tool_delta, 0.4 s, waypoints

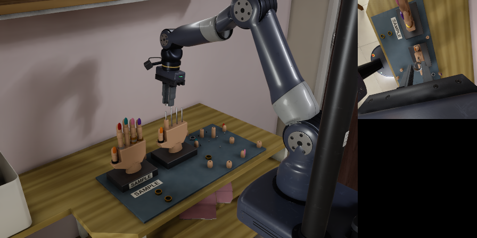R -53 486 1107, -11 99 -9, -66 0 75, 23. Base. Camera 745, -1 45 89, 100 3 0

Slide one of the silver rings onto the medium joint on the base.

R506505517500502500478 B500500500
